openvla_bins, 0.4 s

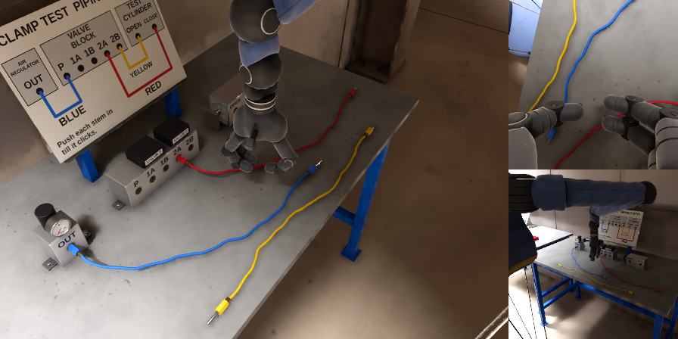R 12 -3 974, 0 69 73, -95 -24 22, 25, tips 0 -24 158, 15 23 160, -15 23 160. Base. Camera 807, -1 -69 -73

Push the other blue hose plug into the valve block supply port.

193 102 172 128 168 171 42 128 128 128 128 128 128 128 128 128 128 128 128
